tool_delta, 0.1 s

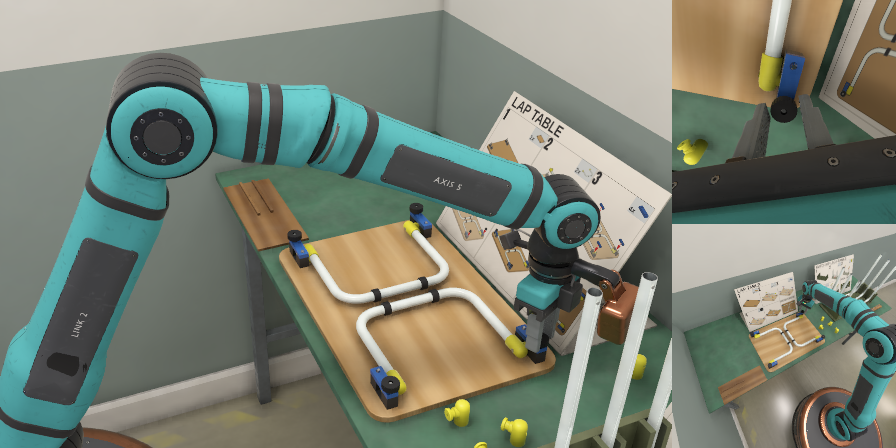R 304 787 909, 0 100 0, 68 0 73, 33. Camera 1546, -1 54 84, 100 1 0

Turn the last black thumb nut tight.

R500500500500500441500
